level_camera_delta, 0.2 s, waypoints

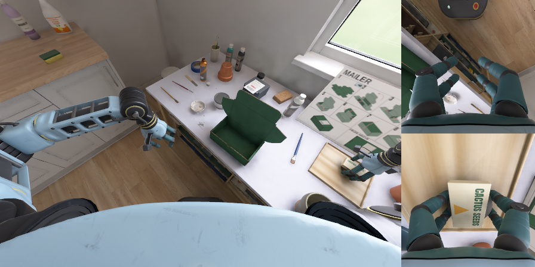R 703 625 169, 0 100 0, 73 0 69, 61, tips 19 -36 131, 19 42 131, -19 43 131, -19 -38 131. L -147 486 248, 14 99 0, -99 14 1, 35, tips 18 25 131, 19 -26 131, -19 -25 131, -19 26 131. Base. Head 1 60. Camera 1395, 0 86 51, 100 0 0

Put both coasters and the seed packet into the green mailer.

R500497500500500500483t500508499i500484499m500486500r500515498 L500500500500500500499t500500500i500500501m500499501r500500500 B500500500
